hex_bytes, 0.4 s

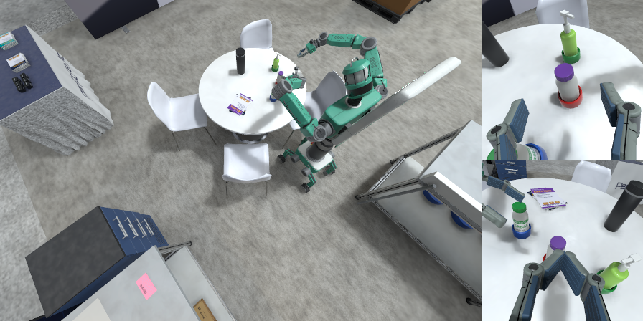R 461 1158 1390, -84 45 -30, -34 0 94, 0. L 366 1211 1229, -26 49 83, 95 0 30, 84. Base. Camera 2160, -3 94 35, 100 3 0

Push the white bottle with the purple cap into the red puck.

8517F97017FA8098028329508056AD80080080046E800800800
